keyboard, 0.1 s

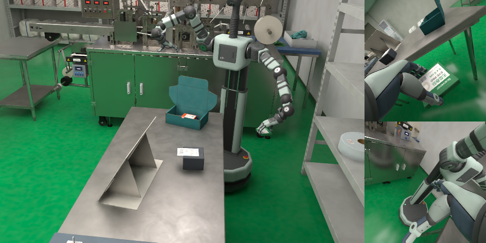R -92 650 2532, -7 95 32, 95 -3 30, 81, tips 13 -31 89, 18 110 89, 3 111 91, -10 111 88. L 556 977 1901, -12 97 22, 98 8 20, 70, tips 13 5 105, 18 -79 107, 3 -77 106, -10 -76 103. Base. Camera 1814, 1 44 90, 100 -3 0

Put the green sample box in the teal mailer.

R> a2 f1 L> a1 x15 B 16 -18 0.9
